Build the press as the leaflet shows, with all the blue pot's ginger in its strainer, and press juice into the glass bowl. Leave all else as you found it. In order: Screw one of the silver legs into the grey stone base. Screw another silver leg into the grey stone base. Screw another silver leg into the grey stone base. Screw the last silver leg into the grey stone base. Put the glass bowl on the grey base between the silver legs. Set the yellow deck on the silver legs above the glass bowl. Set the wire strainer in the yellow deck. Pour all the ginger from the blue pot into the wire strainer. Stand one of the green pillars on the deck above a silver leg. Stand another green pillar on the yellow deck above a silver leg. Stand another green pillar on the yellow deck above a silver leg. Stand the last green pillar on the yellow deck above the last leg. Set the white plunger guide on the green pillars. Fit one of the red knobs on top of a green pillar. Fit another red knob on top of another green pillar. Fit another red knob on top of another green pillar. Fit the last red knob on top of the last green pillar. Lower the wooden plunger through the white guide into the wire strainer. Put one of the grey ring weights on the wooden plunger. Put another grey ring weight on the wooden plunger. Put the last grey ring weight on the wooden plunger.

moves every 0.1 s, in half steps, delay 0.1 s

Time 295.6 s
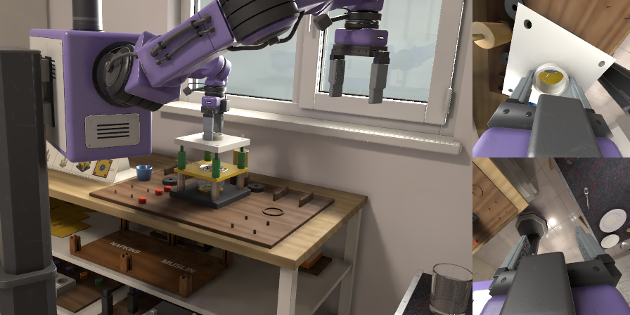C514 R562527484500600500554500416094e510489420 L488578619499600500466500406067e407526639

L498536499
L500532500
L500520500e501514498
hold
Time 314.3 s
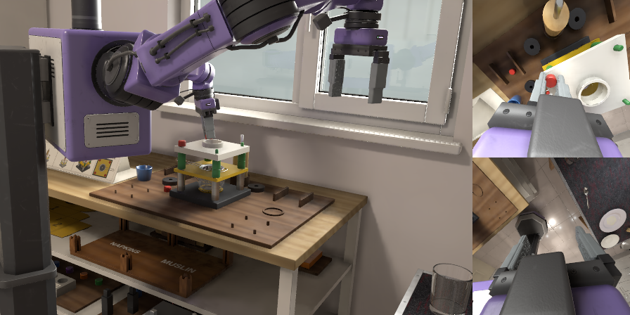C514 R562527483500600500554500416094e510489420 L485582643517598505531499405023e392526640

L500532500
L500530500
L500516500
L500504500
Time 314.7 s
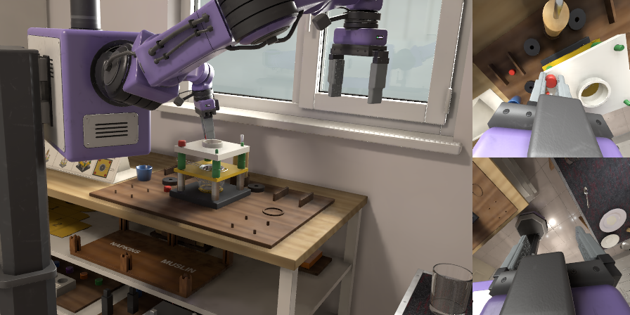C514 R562527483500600500554500416094e510489420 L485583643518598505531500405023e391526640

L500500500
hold
L500500500
hold
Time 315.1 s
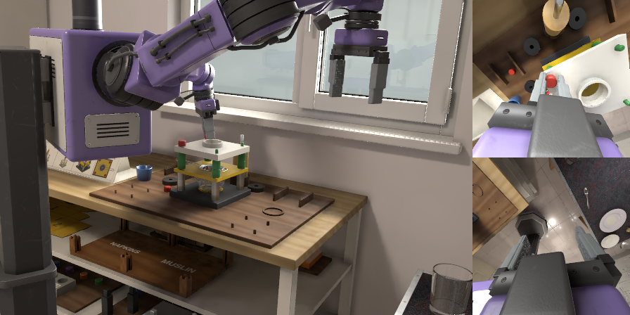C514 R562527484500600500554500416094e510489420 L485583643517598505531499405023e392526640

hold
hold
L500500500500500500515
hold
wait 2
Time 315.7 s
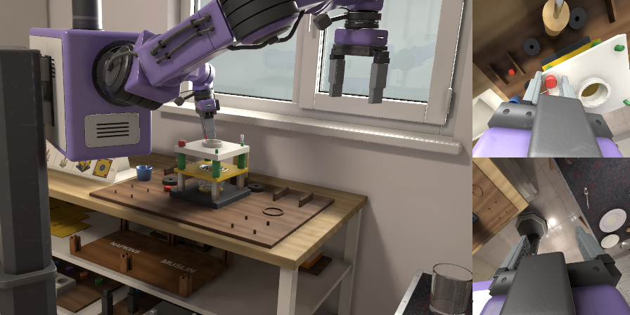C514 R562527484500600500554500416094e510489420 L485583643517598505531499405038e392526640

L500488500
L500468500
L484456491500502500500
L457458476500508500500
L425476461500514500500
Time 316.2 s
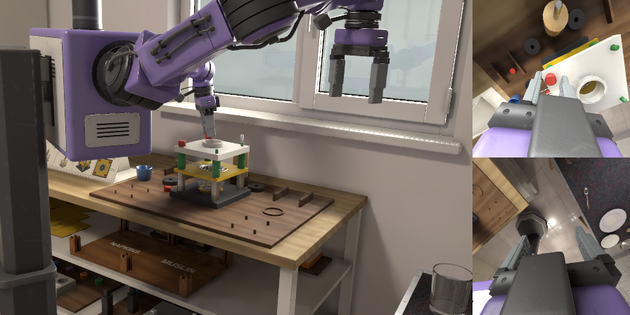C514 R562527484500600500554500416094e510489420 L484578642517598505530499405038e389523640

L400498448500520500500
L385514442500522500500
L380526439499524502500
L393548444499520502500
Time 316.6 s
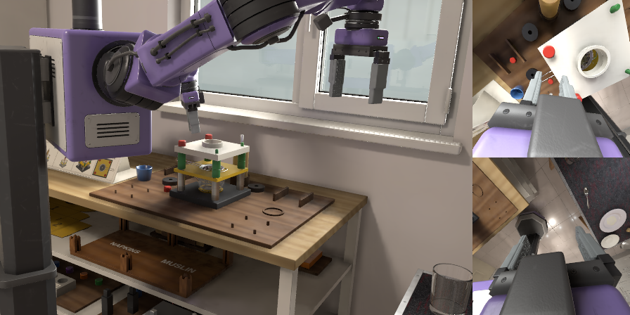C514 R562527484500600500554500416094e510489420 L468577634518598503520500402038e372521637

L417578455499516502500
L446608469
L469626484
L484634491500504500500
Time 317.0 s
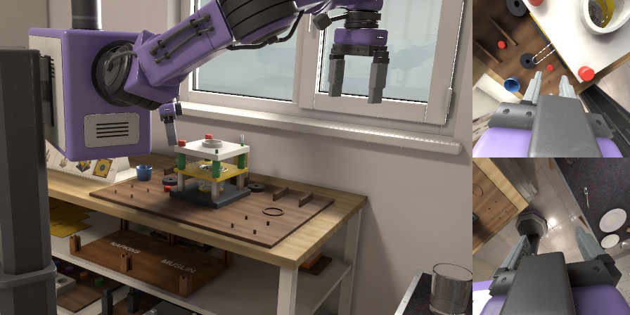C514 R562527483500600500554500416094e510489420 L455591627517598502512500401038e363522633

L489632495
L491618495
L493594496e523526506
L496564499e517522505
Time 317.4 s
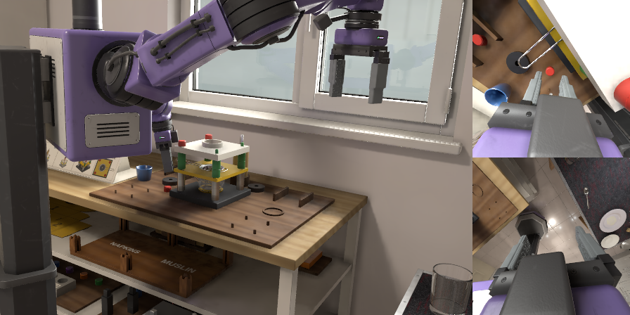C514 R562527484500600500554500416094e510489420 L453612627517598502510500401038e367526635

L498534499e508518500
L500514500e502508501
hold
hold
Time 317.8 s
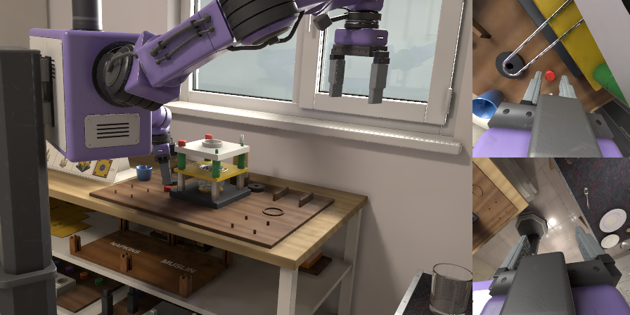C514 R562527484500600500554500416094e510489420 L453618626518598502510500401038e368528635

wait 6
L502498501
hold
hold
L500500500
hold
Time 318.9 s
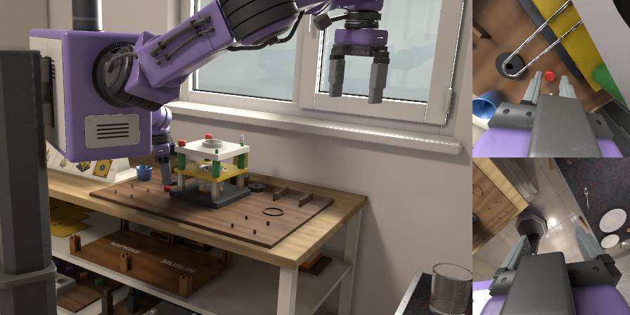C514 R562527484500600500554500416094e510489420 L453618626518598502510500401038e368528635

hold
L499514502
L499526504499500502500
L499536502
L499536502
L500526500
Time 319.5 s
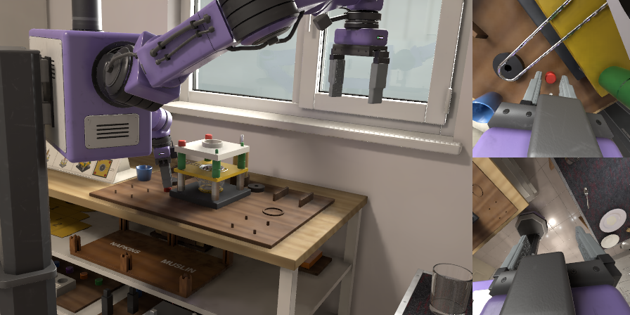C514 R562527484500600500554500416094e510489420 L453622627517599502510500401038e370529636

L498514499
hold
L500502500500500500462
L500500500
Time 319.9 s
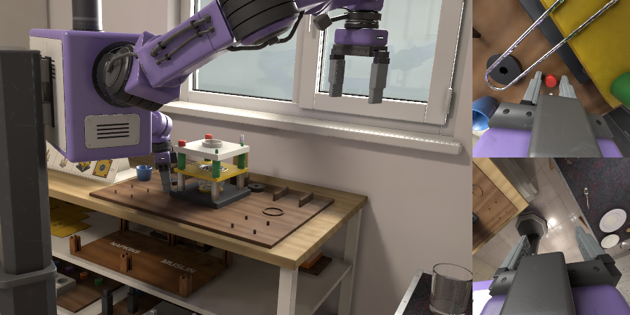C514 R562527484500600500554500416094e510489420 L453625627517599502510500401036e371530636

hold
hold
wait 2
L500476500
L502450501
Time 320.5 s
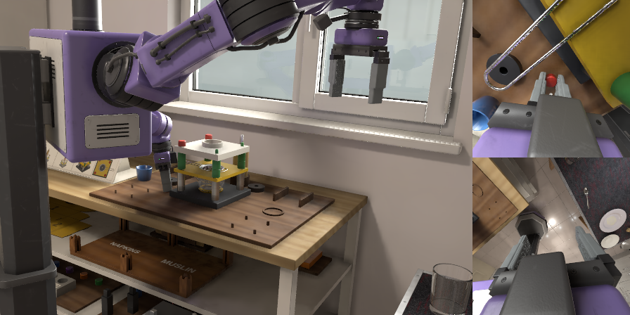C514 R562527484500600500554500416094e510489420 L453624627517599502510500401023e370530636

L505414497500502500500
L506386493
L508366492500504500500
L510356492500504500500
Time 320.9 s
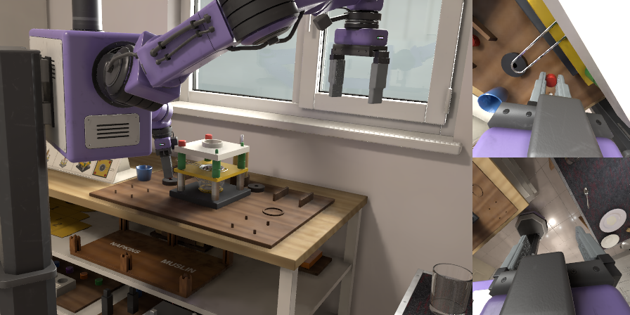C514 R562527484500600500554500416094e510489420 L454607626517598502509500400023e366525634

L511354490500506500500
L513354489500506500500
L524362480499510502500
L540376467499516502500
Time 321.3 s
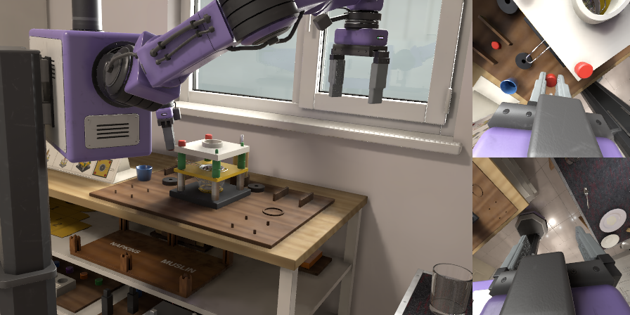C514 R562527484500600500554500416094e510489420 L456583624518598501506500400023e363521633

L568414446499528502500
Re500498500 L596452428500538500500e616510537
L612480414498546499500e642518534
L618492407498548499500e651518524
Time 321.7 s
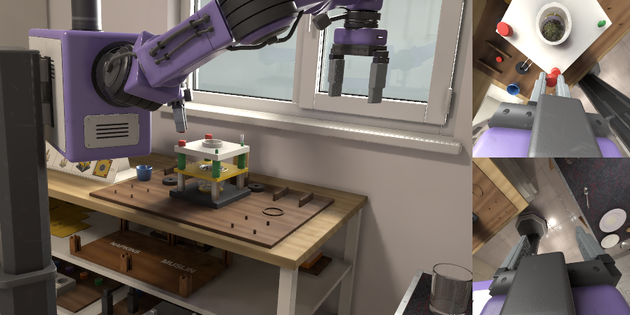C514 R562527484500600500554500416094e510489420 L469572614516599498487500401023e380522639

L618496407498548499500e650518511
L611498411501546498500e646514497
L593498423501538498500e623510489
L572498440501530498500e595508486
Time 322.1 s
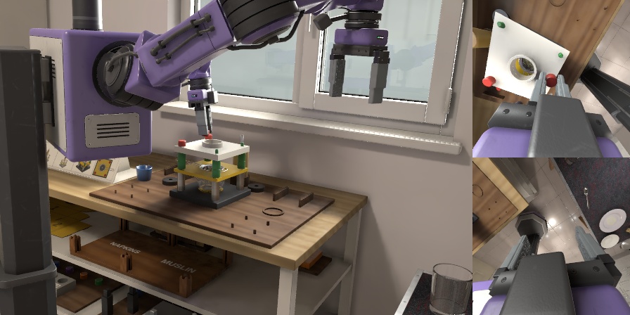C514 R562527484500600500554500416094e510489420 L488571600515599494461500408023e404524640

L545498464
L521500485
hold
hold
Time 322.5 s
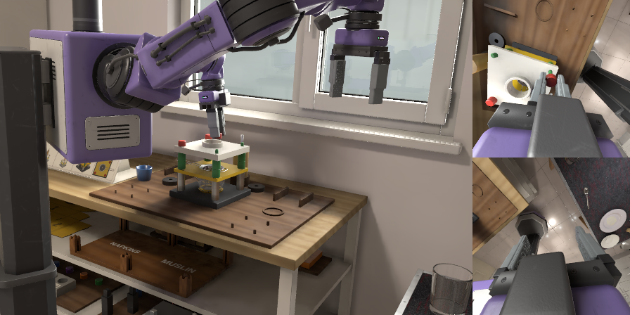C514 R562528484500600500554500416094e510490420 L493571595515599493455500411023e411525639

hold
hold
hold
L501518502500502500500
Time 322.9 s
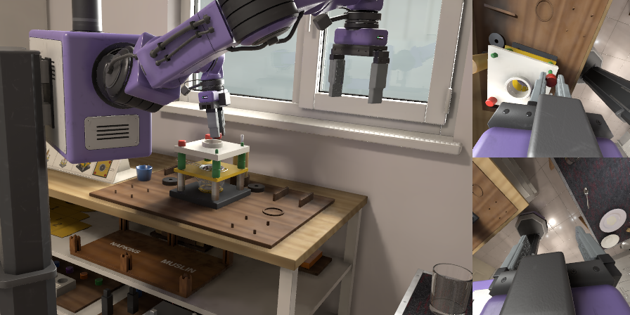C514 R562527484500600500554500416094e510490420 L493571595515599493455500411023e411525639

L501536504
L499548504
L499550502
L500542500
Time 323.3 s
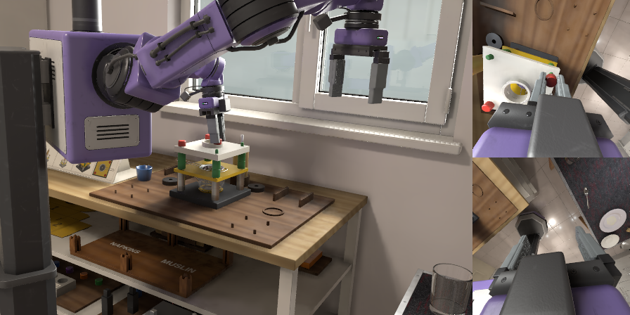C514 R562527484500600500554500416094e510490420 L493577596515599492454500411023e411527638

L500536500
L498528499
L498536499499500502500e499520498
L500542500e501524496
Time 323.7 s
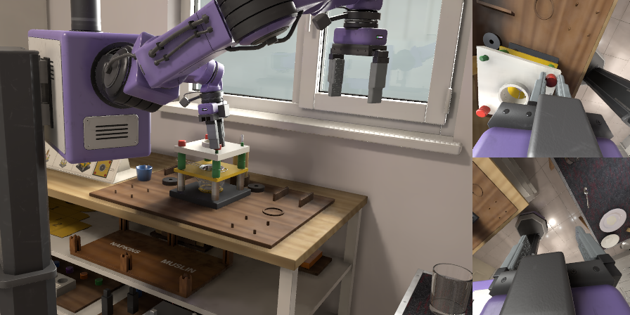C514 R562527483501600500554500416094e510489420 L493580595516598492454501411023e410529638

L499548502
L503534503
L499520504
L499510502
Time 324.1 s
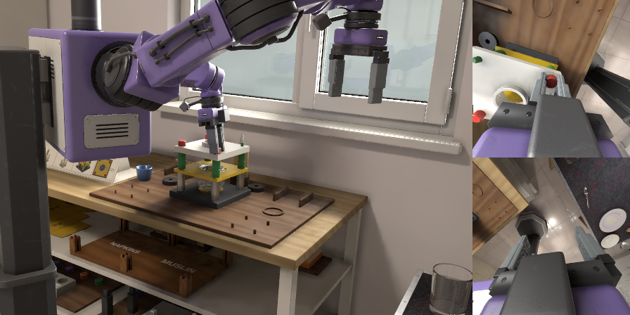C514 R562527483500600500554500416094e510489420 L493583595515599492454500411023e410531638

L501498504
L501496504
L501494502
hold
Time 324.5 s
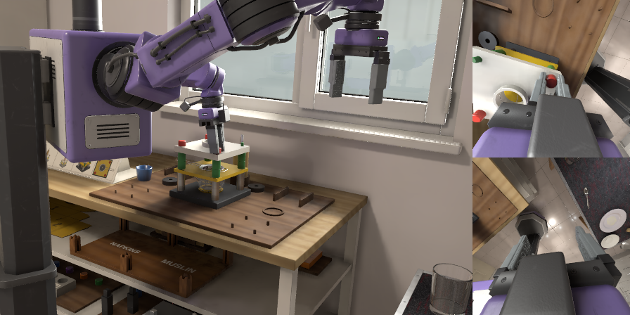C514 R562528484500600500554500416094e510489420 L493583596514599492454500411023e411530638

hold
hold
hold
hold
L500498500500500500515
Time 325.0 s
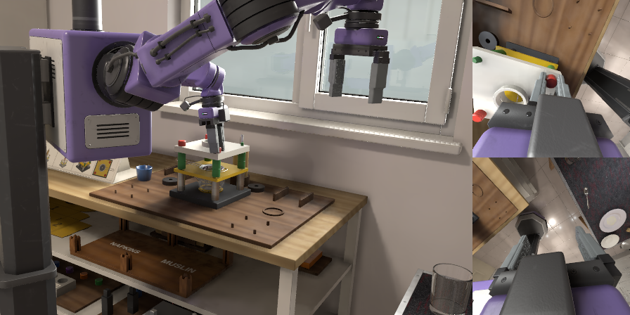C514 R562527484500600500554500416094e510489420 L493583596514599492454500411023e410530638

hold
hold
hold
L499490502
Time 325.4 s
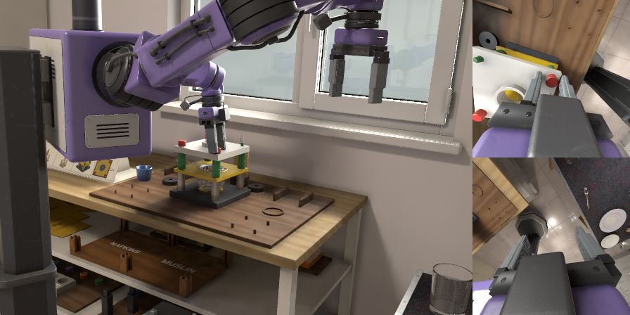C514 R562527484500600500554500416094e510489420 L493583596514599492454500411038e411530638

L497468503
L489456526500498500500
L471462561501492502500e454482510
L455478598503488505500e433488511
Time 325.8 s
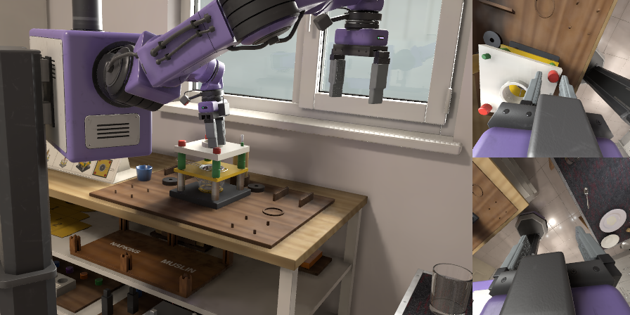C514 R562528483500600500554500416094e510489420 L492577599514599492455500411038e408527639

L445492620502486507500e421490510
L440500631504484509500e422492506
L439504635504484509500e425490503
L440510633504484509500e434496499
